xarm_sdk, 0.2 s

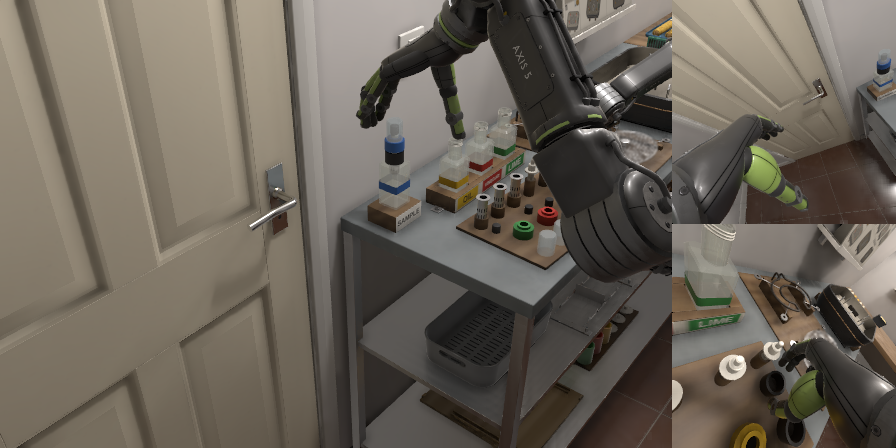R 386 -384 52, -1 0 -100, 31 -95 -1, 50, tips 15 15 124, 24 80 125, 7 79 125, -10 40 66, -21 39 59. L 462 338 443, 0 0 -100, -100 0 0, 96, tips 15 12 123, 21 -106 124, 4 -106 125, -13 -107 122, -28 -104 102. Base. Camera 104 1101 831, 45 -71 -54, -85 -52 -4
right.set_servo_cartesian([386.3, -384.0, 51.7, -179.6, 0.7, 18.2])
right.set_gripper_position(442)
right.move_thumb(14.9, 14.6, 124.2)
right.move_index(23.9, 79.5, 125.2)
right.move_middle(6.5, 79.4, 124.7)
right.move_ring(-10.0, 40.3, 66.1)
right.move_little(-21.1, 39.4, 59.3)
left.set_servo_cartesian([462.1, 337.8, 442.7, 179.8, -0.2, -89.9])
left.set_gripper_position(850)
left.move_thumb(15.0, 12.0, 123.1)
left.move_index(21.1, -105.6, 124.2)
left.move_middle(4.0, -106.2, 125.3)
left.move_ring(-12.5, -106.9, 121.5)
left.move_little(-28.1, -104.4, 102.2)
base.move(0.0, 0.0, 0.0)

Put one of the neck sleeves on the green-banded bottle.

right.set_servo_cartesian([387.3, -385.4, 36.7, -179.6, 0.7, 18.3])
right.set_gripper_position(400)
right.move_thumb(15.6, 18.9, 124.1)
right.move_index(23.5, 77.3, 125.1)
right.move_middle(6.6, 77.8, 124.7)
right.move_ring(-10.1, 40.3, 65.2)
right.move_little(-20.8, 39.3, 59.2)
left.set_servo_cartesian([462.3, 337.8, 442.4, 179.8, -0.2, -89.9])
base.move(-0.2, -0.1, 0.0)
